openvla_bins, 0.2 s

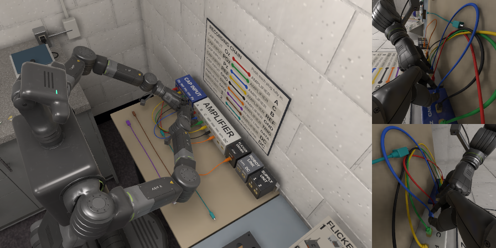R 34 -26 1477, 62 11 78, -48 -73 48, 0, tips 14 35 124, 17 57 126, 7 45 63, -10 43 57, -22 42 51. L -6 -85 1520, 65 16 74, -50 -64 58, 0, tips 13 -36 125, 16 -57 126, 7 -45 63, -10 -43 56, -22 -42 51. Base. Camera 1209, 0 -60 -80

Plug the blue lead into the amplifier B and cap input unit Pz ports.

129 127 128 128 128 128 0 128 128 128 128 128 128 128 128 128 128 128 128 128 128 128 129 128 129 128 128 128 0 128 128 128 128 128 128 128 128 128 128 128 128 128 128 128 128 128 128
